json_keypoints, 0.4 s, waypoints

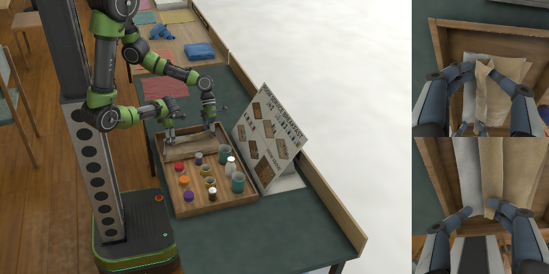R 227 -39 37, 0 -1 -100, 5 -100 1, 27, tips 0 -23 146, 12 20 146, -12 22 147. L 419 -37 38, 0 2 -100, 5 -100 -2, 28, tips 0 23 146, 12 -22 146, -12 -22 146. Base. Camera 105 -1379 1135, 17 76 -63, 98 -22 -1
{"right": {"points": [226.3, -37.0, 157.3, 225.4, -15.2, 37.0, 227.9, -62.1, 37.7], "thumb": [0.0, -22.8, 145.5], "index": [11.5, 20.5, 146.1], "middle": [-11.5, 22.1, 146.5]}, "left": {"points": [419.2, -38.8, 158.2, 420.6, -60.7, 37.8, 418.0, -12.6, 38.7], "thumb": [0.0, 23.4, 145.7], "index": [11.5, -22.3, 146.5], "middle": [-11.5, -21.6, 146.2]}, "base": [0.0, 0.0, 0.000]}

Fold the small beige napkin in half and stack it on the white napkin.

{"right": {"points": [226.1, -32.9, 160.9, 224.9, -10.7, 40.6, 227.5, -58.8, 41.3], "thumb": [0.0, -23.0, 145.4], "index": [11.5, 22.3, 146.1], "middle": [-11.5, 22.2, 146.7]}, "left": {"points": [419.5, -35.6, 161.6, 420.8, -57.5, 41.2, 418.3, -9.5, 42.1], "thumb": [0.0, 23.5, 145.8], "index": [11.5, -22.8, 146.1], "middle": [-11.5, -22.0, 146.3]}, "base": [0.0, -0.1, 0.000]}
